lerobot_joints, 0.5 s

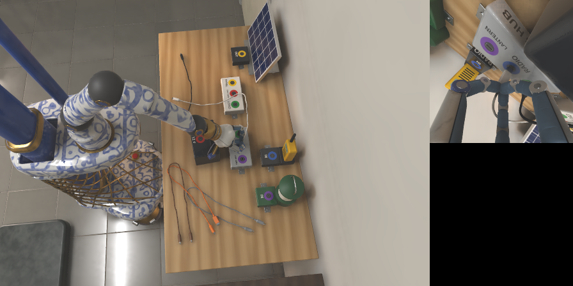R joints 23 32 12 112 143 6 98, 646 -97 877, 67 0 -74, -19 97 -17, 0, tips 0 -9 134, 4 2 132, -6 7 133. Torso joints 476. Base. Camera 519 -564 2034, 2 38 -93, 100 -10 -2
{"j1.pos": 23.1, "j2.pos": 32.3, "j3.pos": 12.3, "j4.pos": 112.0, "j5.pos": 143.1, "j6.pos": 5.7, "j7.pos": 98.3, "grip.pos": 0, "thumb_x.pos": 0.0, "thumb_y.pos": -9.1, "thumb_z.pos": 133.8, "index_x.pos": 4.4, "index_y.pos": 2.5, "index_z.pos": 132.1, "middle_x.pos": -6.2, "middle_y.pos": 7.5, "middle_z.pos": 133.1, "t1.pos": 475.8, "forward.pos": 0.0, "left.pos": 0.0, "turn_left.pos": 0.0}

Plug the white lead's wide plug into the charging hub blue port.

{"j1.pos": 20.2, "j2.pos": 32.0, "j3.pos": 8.9, "j4.pos": 113.3, "j5.pos": 146.6, "j6.pos": 8.8, "j7.pos": 99.6, "grip.pos": 0, "thumb_x.pos": 0.0, "thumb_y.pos": 2.9, "thumb_z.pos": 125.8, "index_x.pos": -7.6, "index_y.pos": -4.5, "index_z.pos": 122.1, "middle_x.pos": 5.8, "middle_y.pos": -3.5, "middle_z.pos": 122.1, "t1.pos": 476.0, "forward.pos": 0.0, "left.pos": 0.0, "turn_left.pos": 0.0}
